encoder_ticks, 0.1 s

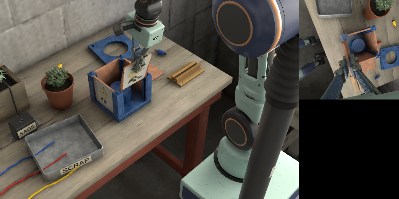R joints 8 2 7 120 2 47 -92, 443 -4 209, 19 3 -98, 98 -2 19, 5. Torso joints 364. Base. Camera -294 657 1025, 51 -50 -70, -69 -72 0
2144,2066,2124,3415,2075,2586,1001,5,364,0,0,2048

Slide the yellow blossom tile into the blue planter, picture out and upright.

2141,2094,2126,3385,2060,2619,1011,0,364,0,0,2048
